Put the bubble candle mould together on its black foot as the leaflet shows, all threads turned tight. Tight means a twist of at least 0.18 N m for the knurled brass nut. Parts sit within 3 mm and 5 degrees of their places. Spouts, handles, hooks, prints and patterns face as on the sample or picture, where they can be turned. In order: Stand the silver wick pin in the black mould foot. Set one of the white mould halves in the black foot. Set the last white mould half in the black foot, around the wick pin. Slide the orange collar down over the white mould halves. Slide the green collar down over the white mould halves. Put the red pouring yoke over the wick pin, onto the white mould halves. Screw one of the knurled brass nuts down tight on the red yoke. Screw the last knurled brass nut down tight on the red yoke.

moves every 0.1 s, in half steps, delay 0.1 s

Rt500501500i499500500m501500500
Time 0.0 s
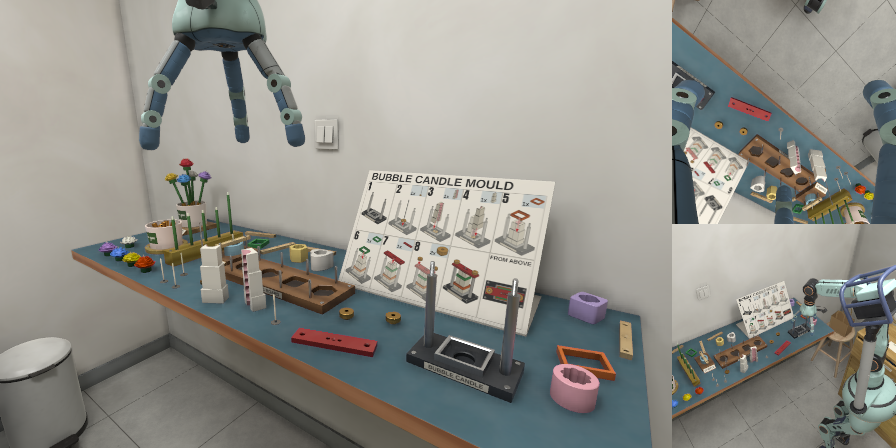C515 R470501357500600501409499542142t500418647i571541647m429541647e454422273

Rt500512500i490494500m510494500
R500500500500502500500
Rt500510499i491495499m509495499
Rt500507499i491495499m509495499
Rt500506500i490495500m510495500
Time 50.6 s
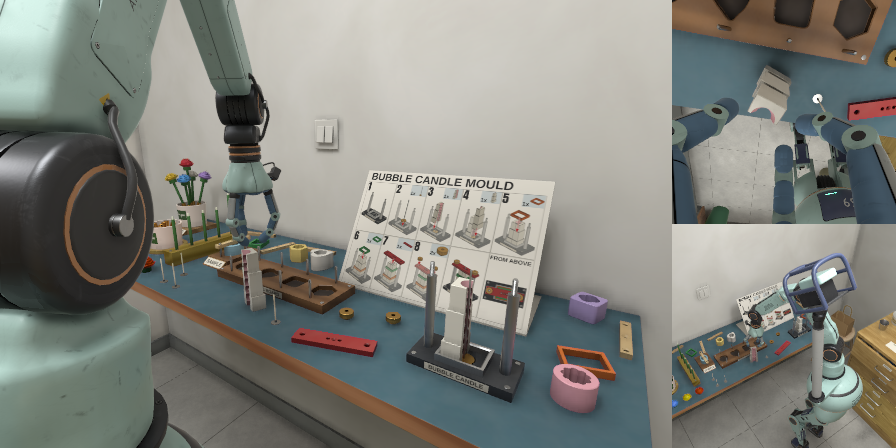C515 R456554429500600500554500416046t500448647i518510647m482510646e454435363

R500544500
R500538500
R500530500
R500518500
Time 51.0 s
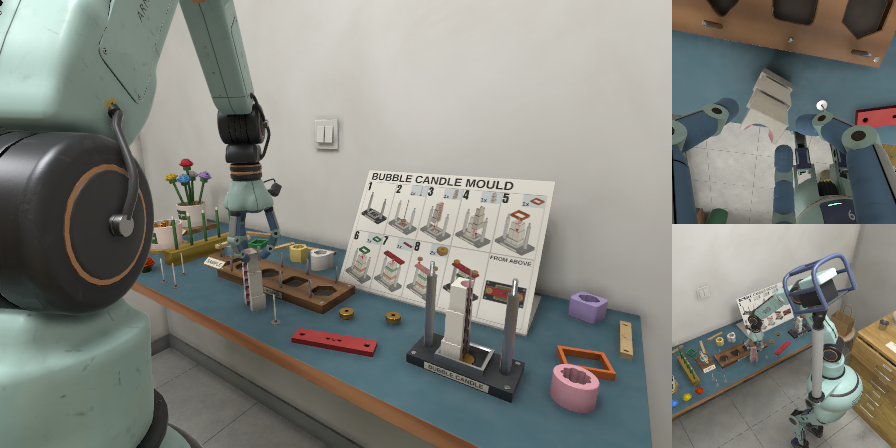C515 R456562429500600500554500416046t500448647i518510647m482510646e455438367

hold
hold
hold
Rt500505500i496498500m504498500
hold
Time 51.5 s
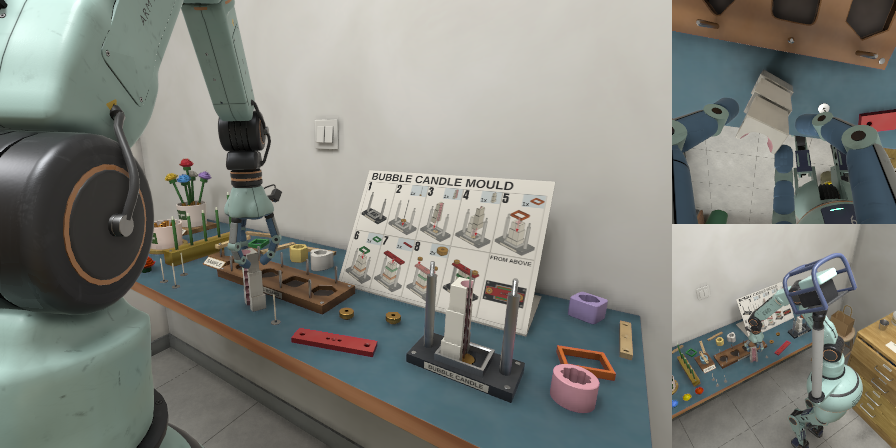C515 R456564429500600500554500416046t500448647i518510647m482510646e455439368

Rt500505500i495498500m504498500
Rt500505500i495497500m504498500
Rt500505500i495497500m504498500
Rt500505500i495497500m504497500
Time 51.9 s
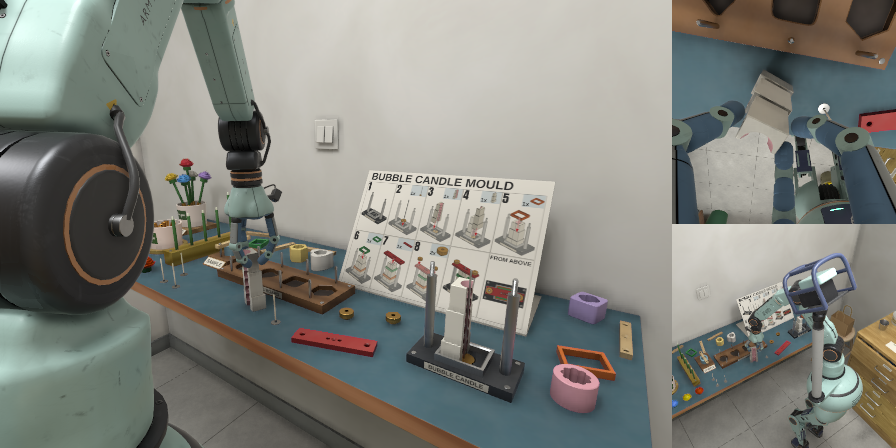C515 R456564429500600500554500416034t500455647i512507647m487508647e455439368

Rt500505500i495497500m504497500
Rt500499500i495497500m505497500
Rt500499500i494496499m501500500
Rt500505499i495496496m504498497
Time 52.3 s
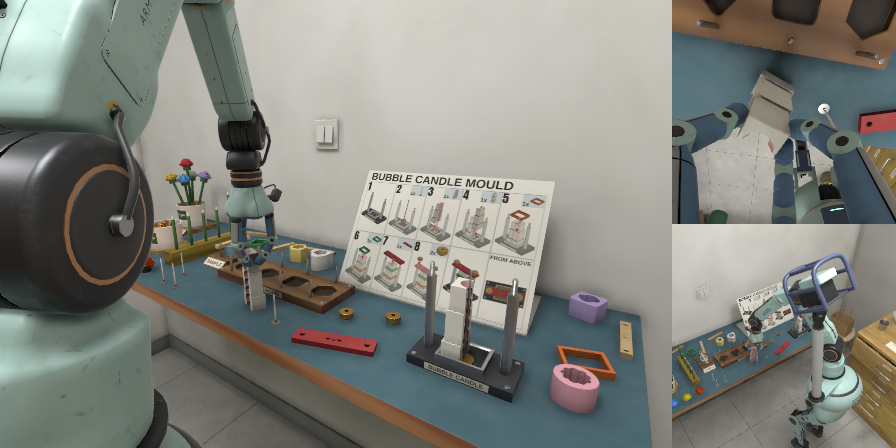C515 R456564430500600500554500416028t500456647i509506648m490506647e455439368

R500496500t500512498i490494492m510494493
R500476500t500517497i485491489m515491490
R502452500i485490489
R507424495500504500500
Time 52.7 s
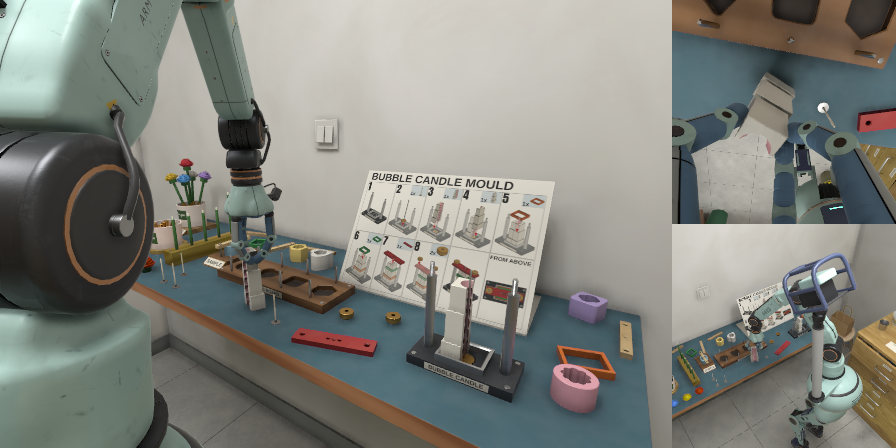C515 R456561430500600500554500416022t500458647i505505646m493504645e455437365

R519404488500510500500t500515496
R539404477500518500500i486490490
R558416464500526500500
R573430456498532500500
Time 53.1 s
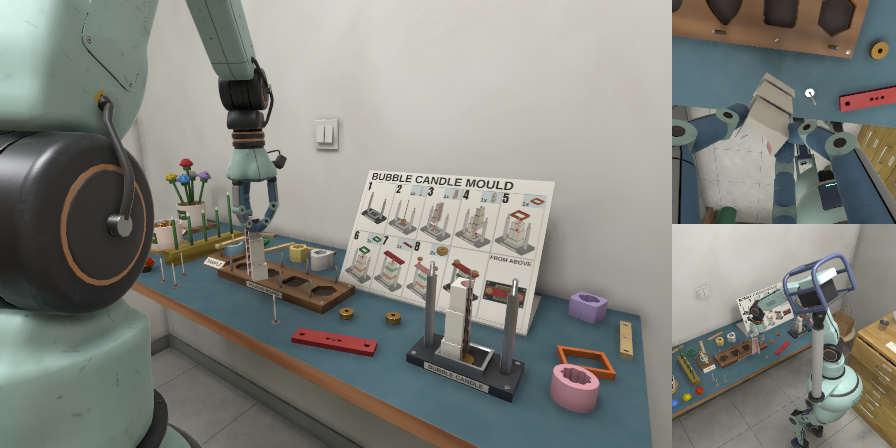C515 R460544427500600501548501412022t500458647i505505646m494505645e455431355

R581442452498534500500
R586452449498534500500
R588458447500534500500
R590462446500534500500
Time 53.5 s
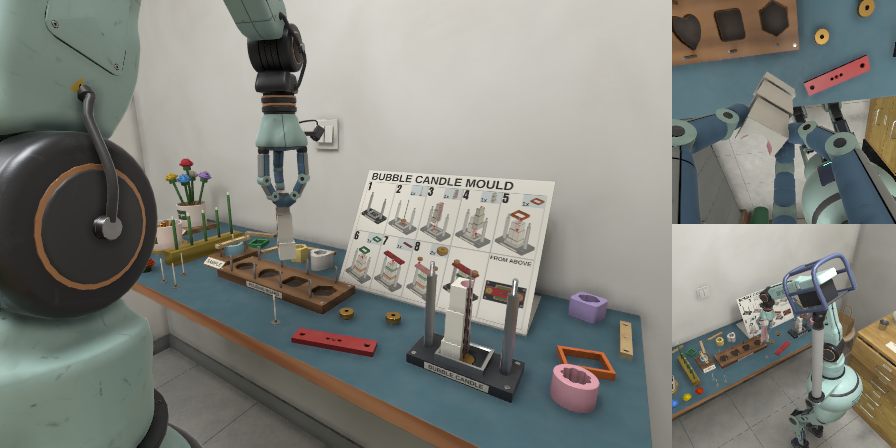C515 R477530417499600501525501403022t500458647i505505646m494505645e458426342

R590464444498534498500
R590464446498532498500
R592466446498532498500m514492491
R594470444500534498500
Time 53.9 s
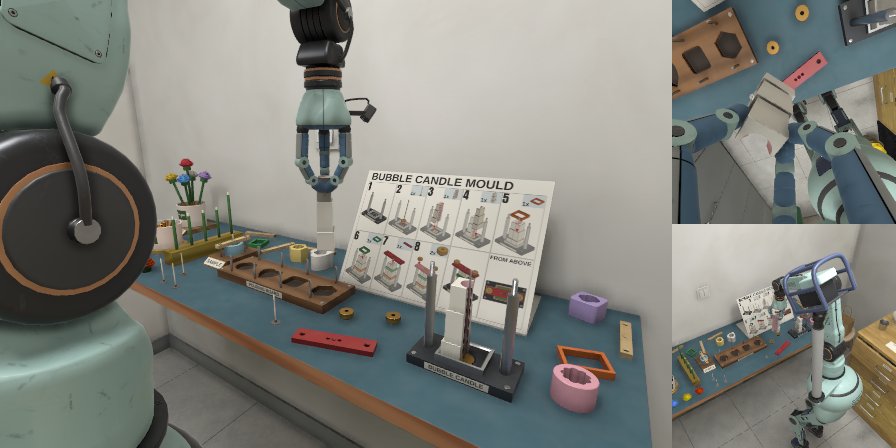C515 R499521403499600501497501400022t500458647i505505646m494505645e459423334

R596476444500534498500i487490491m513491491
R594482444498534498500
R598488443498534498500
R598496443498534500500
